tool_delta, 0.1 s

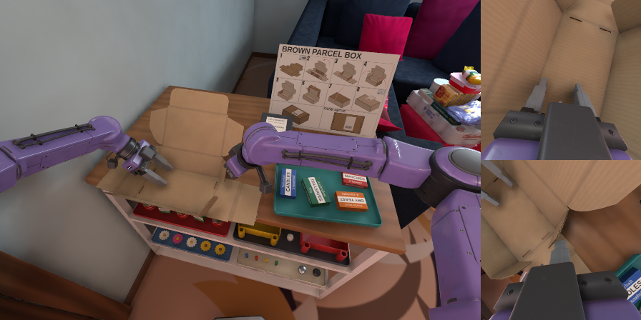R -24 511 411, -36 88 33, 72 4 69, 0. L -248 560 438, 59 81 -6, -11 0 -99, 53. Base. Head -2 48. Camera 1380, 0 74 67, 100 0 0

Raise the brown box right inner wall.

R471475498491505513500 L492501508500499500500 B500500500 E499500
